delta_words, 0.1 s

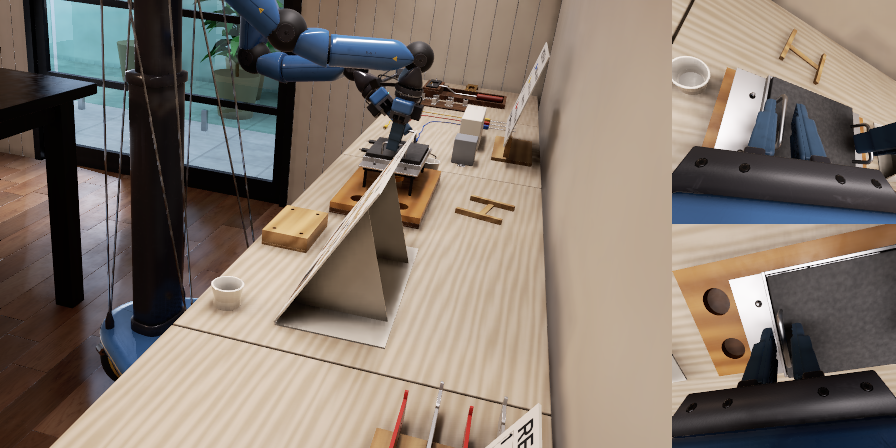R 191 455 1650, -13 99 4, 26 0 96, 21. L 235 449 1799, 67 61 -42, -25 -34 -91, 21. Base. Camera 603, 4 38 92, 100 -10 0

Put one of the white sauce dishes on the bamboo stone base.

R right 1 near 1 L right 1 B500500500
